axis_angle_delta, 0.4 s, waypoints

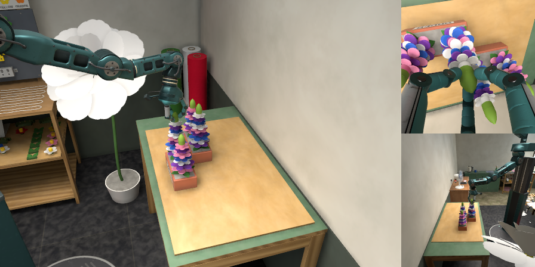R 614 -126 1030, 22 8 -97, 91 33 23, 22, tips 0 -20 152, 16 10 152, -17 10 152. Base. Camera -191 -1028 1731, 61 57 -55, 68 -73 -1

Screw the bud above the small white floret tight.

position: 0.1 0.1 0.1; rotation: 0.01 0.00 -1.00 54.1; gripper: 0.7; thumb: 0.0 1.2 -0.6; index: -1.3 -0.8 -0.7; middle: 1.2 -0.7 -0.7
base: 0.0 0.0 0.0
